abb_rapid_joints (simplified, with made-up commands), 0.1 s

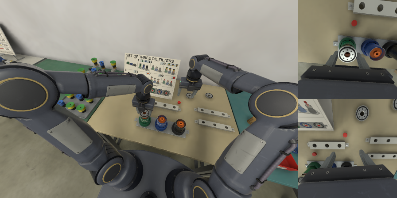R joints -17 36 5 75 -22 78 22, 520 -99 150, 0 0 -100, 9 -100 0, 77. L joints -24 11 1 116 -21 63 36, 344 126 118, 0 0 -100, 0 -100 0, 59. Torso joints 462. Base. Camera 47 20 621, 62 16 -77, 25 -97 0
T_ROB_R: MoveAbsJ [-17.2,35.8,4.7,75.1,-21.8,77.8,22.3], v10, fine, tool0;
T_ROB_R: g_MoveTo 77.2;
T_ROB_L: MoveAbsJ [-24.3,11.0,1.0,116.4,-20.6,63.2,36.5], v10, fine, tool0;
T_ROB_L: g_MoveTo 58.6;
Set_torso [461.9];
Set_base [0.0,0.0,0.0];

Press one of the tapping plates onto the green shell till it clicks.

T_ROB_L: MoveAbsJ [-24.0,11.9,0.8,117.6,-21.1,60.9,36.9], v80, fine, tool0;
T_ROB_L: g_MoveTo 47.6;
Set_base [0.1,0.1,0.0];
